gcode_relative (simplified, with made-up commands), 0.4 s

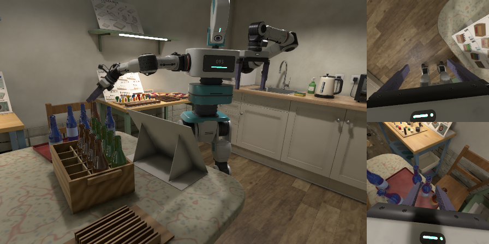R -28 -746 989, -21 -67 -71, -95 30 0, 52. L 439 37 1129, 0 0 -100, 0 -100 0, 128. Base. Camera 1362 -558 1250, -92 27 -28, 27 96 4

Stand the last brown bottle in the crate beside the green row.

T1 G91 G1 X-58.5 Y1.6 Z-2.5 A-0.1 B-0.1 C-10.8 S51.7
